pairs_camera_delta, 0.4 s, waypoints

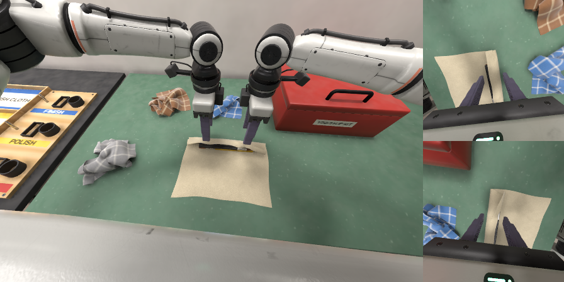R 118 -26 490, 0 58 82, -12 81 -57, 56. L -13 -37 500, 0 59 81, 12 -81 58, 56. Base. Head 6 54. Camera 1268, 0 -58 -81

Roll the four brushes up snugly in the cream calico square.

R: position x=-1 y=+29 z=+28 rotation rx=-0.4 ry=-0.3 rz=-0.4 | L: position x=-1 y=+30 z=+28 rotation rx=+0.1 ry=+0.0 rz=+0.0 | base forward=+0 left=+0 turn_left=+0.0
